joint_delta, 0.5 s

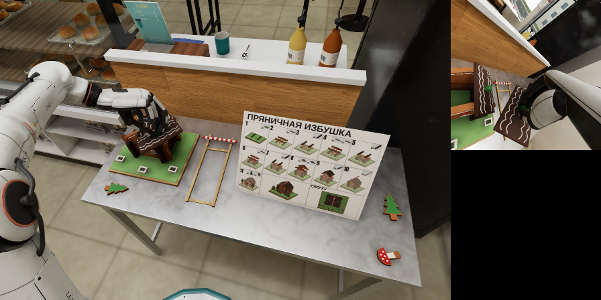R joints -16 23 84 -78 99 52, 648 -11 246, -21 -26 -94, 49 -86 13, 9, tips 22 52 175, 34 82 178, 9 83 177, -14 61 80, -31 60 72. Torso joints 528. Base. Camera 95 -279 837, 60 5 -80, -3 -100 -9

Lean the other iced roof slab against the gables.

R441619316481501299491t502517494i498491497m499491496r500500500l501500500 B500500500
